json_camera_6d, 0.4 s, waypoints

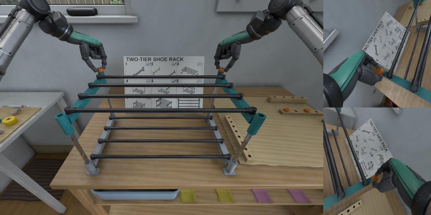R 238 -158 526, -3 78 62, -64 -49 59, 10, tips 14 30 124, 15 64 125, 7 45 62, -10 43 56, -22 41 51. L -244 -159 528, 8 77 63, -64 52 -56, 11, tips 15 -28 124, 15 -63 126, 7 -45 64, -10 -43 56, -22 -42 51. Base. Head 0 27. Camera 470, 0 -80 -60
{"right": {"position": [0.238, -0.158, 0.526], "rotation": [-0.766, 0.380, -0.518, -0.642, -0.493, 0.587], "gripper": 0.010, "thumb": [0.014, 0.030, 0.124], "index": [0.015, 0.064, 0.125], "middle": [0.007, 0.045, 0.062], "ring": [-0.010, 0.043, 0.056], "little": [-0.022, 0.041, 0.051]}, "left": {"position": [-0.244, -0.159, 0.528], "rotation": [0.761, 0.360, -0.540, -0.644, 0.520, -0.561], "gripper": 0.011, "thumb": [0.015, -0.028, 0.124], "index": [0.015, -0.063, 0.126], "middle": [0.007, -0.045, 0.064], "ring": [-0.010, -0.043, 0.056], "little": [-0.022, -0.042, 0.051]}, "base": [0.000, 0.000, 0.000], "head": [0.001, 0.471]}

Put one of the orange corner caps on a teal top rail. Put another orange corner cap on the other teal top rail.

{"right": {"position": [0.238, -0.157, 0.527], "rotation": [-0.767, 0.379, -0.518, -0.641, -0.494, 0.587], "gripper": 0.014, "thumb": [0.015, 0.027, 0.124], "index": [0.015, 0.066, 0.125], "middle": [0.007, 0.045, 0.062], "ring": [-0.010, 0.043, 0.056], "little": [-0.021, 0.041, 0.051]}, "left": {"position": [-0.244, -0.157, 0.530], "rotation": [0.761, 0.357, -0.542, -0.644, 0.522, -0.560], "gripper": 0.016, "thumb": [0.014, -0.024, 0.124], "index": [0.015, -0.067, 0.126], "middle": [0.007, -0.045, 0.063], "ring": [-0.011, -0.042, 0.056], "little": [-0.021, -0.041, 0.051]}, "base": [0.000, 0.000, 0.000], "head": [0.002, 0.471]}
